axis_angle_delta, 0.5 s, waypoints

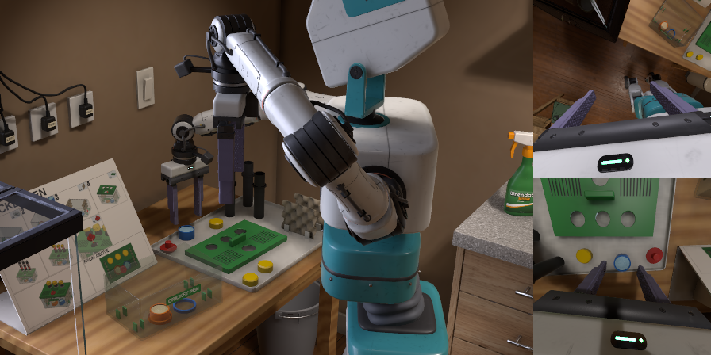R 520 -485 73, 0 0 -100, 67 74 0, 72. L 300 220 500, 0 0 -100, 0 -100 0, 128. Base. Camera 135 1491 1063, 8 -91 -40, -100 -9 2

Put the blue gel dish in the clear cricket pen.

right position: 0.0 0.0 -4.5; rotation: -0.90 -0.35 -0.26 0.2
left position: 0.0 0.0 0.0
